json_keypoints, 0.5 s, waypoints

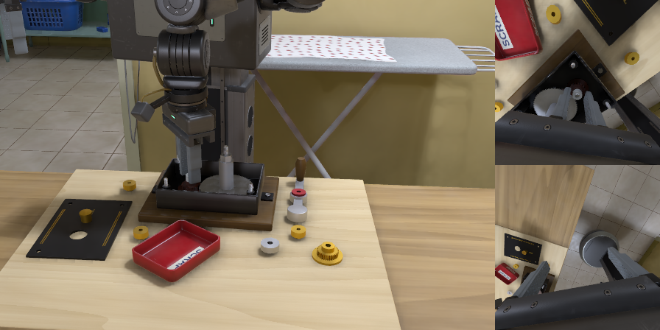R 457 -192 1138, 1 1 -100, -73 -68 -1, 110. L 519 155 947, 0 1 -100, -73 -69 0, 26. Base. Camera 1326 458 1390, -87 -22 -45, -25 97 1
{"right": {"points": [456.2, -193.0, 1257.6, 504.4, -147.8, 1138.1, 409.5, -236.7, 1137.1]}, "left": {"points": [519.6, 154.3, 1066.7, 502.5, 139.2, 946.7, 536.0, 170.9, 946.8]}, "base": [0.0, 0.0, 0.000]}

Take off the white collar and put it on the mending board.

{"right": {"points": [456.3, -193.0, 1257.5, 504.4, -147.9, 1138.1, 409.6, -236.8, 1137.0]}, "left": {"points": [519.3, 154.1, 1066.0, 511.7, 147.9, 946.0, 526.3, 161.8, 946.0]}, "base": [0.1, 0.0, 0.000]}
